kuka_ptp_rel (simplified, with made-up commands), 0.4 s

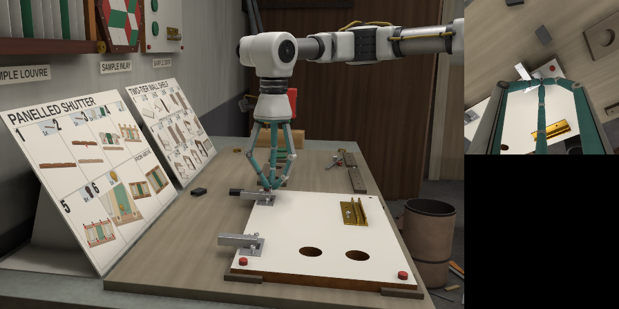R joints 82 66 -84 88 -94 88 19, 534 -379 68, 0 0 -100, -100 -5 0, 6, tips 0 -9 199, 8 5 199, -8 5 199. Torso joints 375. Base. Camera 890 503 360, -28 -93 -23, -96 29 1

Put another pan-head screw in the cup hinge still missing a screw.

PTP_REL {A1 -0.31, A2 -0.20, A3 -0.08, A4 -0.52, A5 -0.12, A6 -0.38, A7 -0.31}
GRIP(0.0)
